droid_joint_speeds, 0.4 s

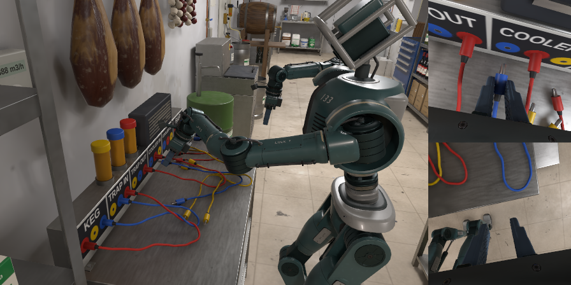R joints 75 102 -74 138 89 -82 36, 290 -376 140, 14 1 -99, 0 -100 -1, 32. L joints 73 -1 -75 57 43 -77 58, 631 -32 70, 48 1 -88, 1 -100 -1, 16. Torso joints 439. Base. Camera 273 1003 647, 16 -90 -42, -98 -19 3

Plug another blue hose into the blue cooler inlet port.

[0.00, 0.00, 0.00, 0.00, 0.00, 0.00, 0.00, 0.71, 0.01, -0.08, 0.01, -0.21, 0.01, 0.10, -0.10, 1.00, 0.000, 0.000, 0.000, 0.000]
